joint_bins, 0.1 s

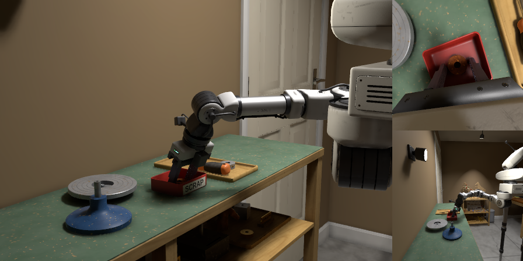R joints 70 96 -85 124 -103 78 62, 726 -63 21, 42 -4 -91, -10 -100 -1, 54. Torso joints 571. Base. Camera -30 855 405, 60 -78 -21, -79 -61 -1

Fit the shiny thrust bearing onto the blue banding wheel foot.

128 130 132 127 132 130 127 125 128 128 128 128
